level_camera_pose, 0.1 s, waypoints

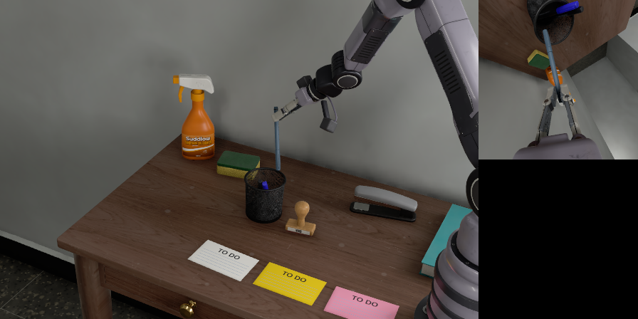R 105 740 1370, -59 72 37, -69 -21 -69, 8. Camera 972, 1 53 85, 100 -2 0
R526685593441572537431479431008

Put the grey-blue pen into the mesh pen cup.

R524685596440571538432481429000
